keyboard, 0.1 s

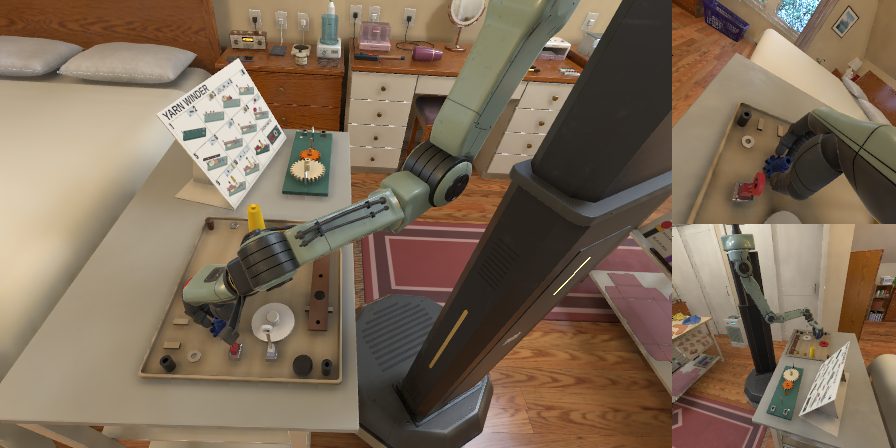R -199 590 313, 0 100 0, -93 0 37, 28, tips 20 33 149, 31 80 150, 8 80 150, -13 48 79. Base. Camera 630, 4 70 71, 100 -5 0

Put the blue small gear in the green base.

> x7 thumb 0 2 0 index 0 -2 0 middle 0 -2 0
